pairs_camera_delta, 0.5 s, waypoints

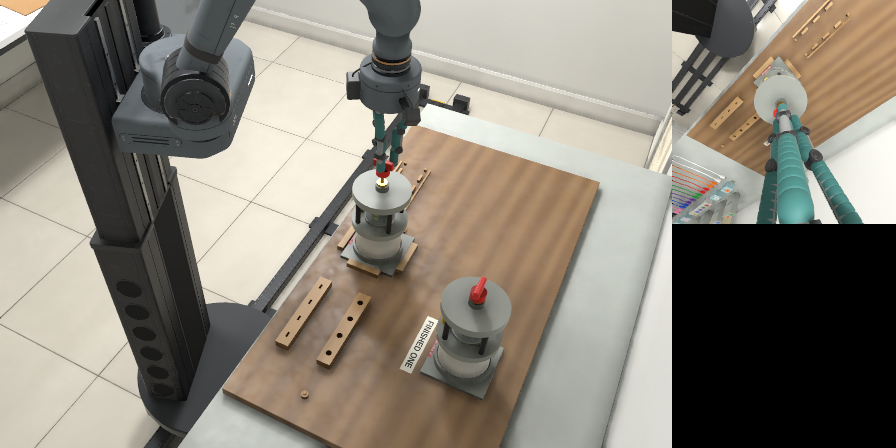R 88 -116 1246, 0 70 72, 46 -64 62, 17. Base. Camera 1070, 0 -70 -72

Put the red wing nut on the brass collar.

position x=+0 y=+2 z=+2 rotation rx=+0.1 ry=+0.1 rz=+0.0 grip=-9 | base forward=+0 left=+0 turn_left=+0.0
